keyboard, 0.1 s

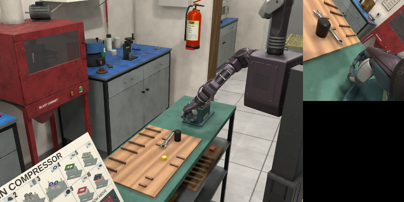R 200 730 1435, 0 100 0, -99 0 13, 3, tips 15 27 90, 15 49 92, 6 37 55, -8 35 49, -18 34 44. Base. Camera 775, 0 39 92, 100 0 0

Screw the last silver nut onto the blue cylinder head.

> d1 r9 w6 e4 x3
